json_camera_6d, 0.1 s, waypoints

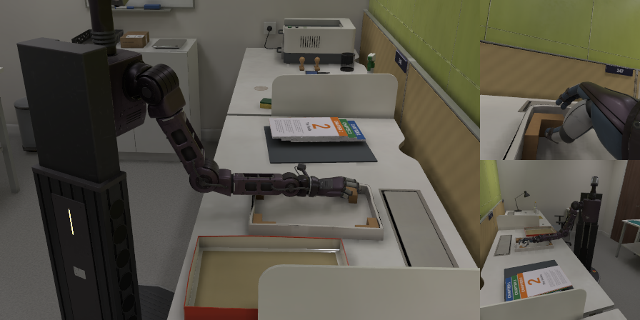R 348 98 1612, 73 37 57, 68 -33 -66, 44, tips 13 11 105, 20 68 106, 5 68 105, -9 34 55, -18 33 50. Base. Camera 812, -1 -91 -42
{"arm": {"position": [0.348, 0.098, 1.612], "rotation": [0.060, -0.870, 0.490, 0.677, -0.326, -0.660], "gripper": 0.044, "thumb": [0.013, 0.011, 0.105], "index": [0.020, 0.068, 0.106], "middle": [0.005, 0.068, 0.105], "ring": [-0.009, 0.034, 0.055], "little": [-0.018, 0.033, 0.050]}, "base": [0.000, 0.000, 0.000]}

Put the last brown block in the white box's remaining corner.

{"arm": {"position": [0.381, 0.098, 1.614], "rotation": [0.060, -0.867, 0.494, 0.660, -0.337, -0.672], "gripper": 0.045, "thumb": [0.013, 0.010, 0.105], "index": [0.020, 0.069, 0.105], "middle": [0.005, 0.069, 0.105], "ring": [-0.009, 0.033, 0.055], "little": [-0.018, 0.033, 0.050]}, "base": [0.000, 0.000, 0.000]}
